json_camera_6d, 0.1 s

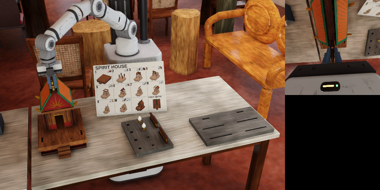R -435 -45 1568, 1 84 54, 96 -16 24, 12. Base. Camera 1105, -2 -85 -52
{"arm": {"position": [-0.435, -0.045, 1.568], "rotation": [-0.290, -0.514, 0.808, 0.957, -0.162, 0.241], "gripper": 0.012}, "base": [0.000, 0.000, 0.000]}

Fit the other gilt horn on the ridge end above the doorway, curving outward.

{"arm": {"position": [-0.436, -0.038, 1.573], "rotation": [-0.290, -0.513, 0.808, 0.957, -0.162, 0.241], "gripper": 0.000}, "base": [0.000, 0.000, -0.001]}
